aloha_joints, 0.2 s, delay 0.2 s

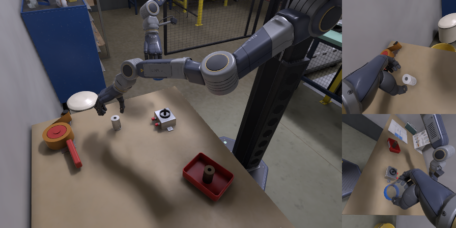R joints 60 93 -116 100 -54 40 116, 418 -180 974, -1 0 -100, 18 98 0, 48, tips 14 18 124, 22 81 126, 3 80 125, -12 73 122, -27 75 109. L joints -1 66 -84 41 52 -42 29, 653 -50 888, 0 0 -100, -91 41 0, 57, tips 15 -11 125, 21 -83 125, 4 -83 125, -12 -83 122, -27 -86 109. Torso joints 669. Base. Camera 648 656 1471, -25 -70 -67, -94 33 1
[-0.012, 1.145, -1.463, 0.723, 0.899, -0.725, 0.500, 0.59, 0.015, -0.011, 0.125, 0.021, -0.083, 0.125, 0.004, -0.083, 0.125, -0.012, -0.083, 0.122, -0.027, -0.086, 0.109, 1.051, 1.627, -2.027, 1.739, -0.936, 0.701, 2.016, 0.50, 0.014, 0.018, 0.124, 0.022, 0.081, 0.126, 0.003, 0.080, 0.125, -0.012, 0.073, 0.122, -0.027, 0.075, 0.109, 0.669, 0.000, 0.000, 0.000]

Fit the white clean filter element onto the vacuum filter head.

[-0.010, 1.136, -1.464, 0.719, 0.895, -0.716, 0.498, 0.59, 0.015, -0.011, 0.125, 0.021, -0.083, 0.125, 0.004, -0.083, 0.125, -0.012, -0.084, 0.122, -0.027, -0.086, 0.109, 1.051, 1.627, -2.027, 1.739, -0.936, 0.702, 2.016, 0.34, 0.019, 0.058, 0.110, 0.020, 0.055, 0.121, 0.005, 0.065, 0.122, -0.012, 0.074, 0.122, -0.027, 0.076, 0.109, 0.669, 0.000, 0.000, 0.000]
